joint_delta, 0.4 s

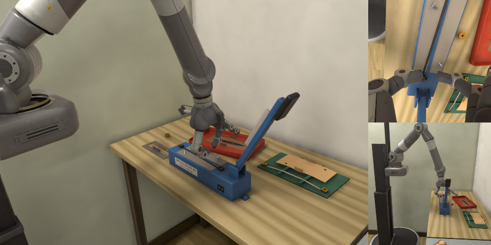R joints 30 42 7 116 -6 17 -34, 533 -186 127, 15 1 -99, 98 11 15, 24, tips 0 -25 158, 30 122 159, 0 23 160, -30 123 159. Torso joints 885. Base. Camera -112 -789 593, 61 69 -38, 72 -68 -8

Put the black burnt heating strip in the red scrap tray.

R496505541498438514414499t500499500i500503497m500500500r500502499
